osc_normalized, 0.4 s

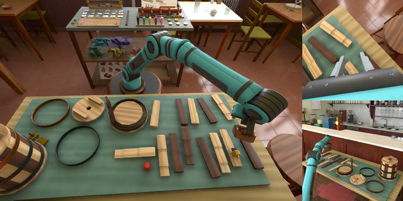R 529 775 123, -44 14 -89, 13 99 9, 45. Base. Camera 1002 485 661, -62 -18 -76, -32 95 3

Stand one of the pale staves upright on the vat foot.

[-0.217, 0.001, -0.049, -0.028, -0.086, 0.448, 0.18, 0.000, 0.000, 0.000]
